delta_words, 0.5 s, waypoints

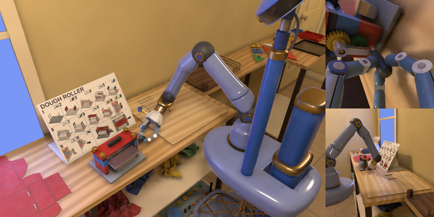R -107 867 972, -53 55 -64, 42 83 36, 16, tips 0 -13 144, 16 9 145, -15 8 145. Base. Camera 909, 0 58 82, 100 1 0

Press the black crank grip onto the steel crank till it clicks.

R right 0 tipaway 0 open 17t500490501i508505501m493505501 B500500500
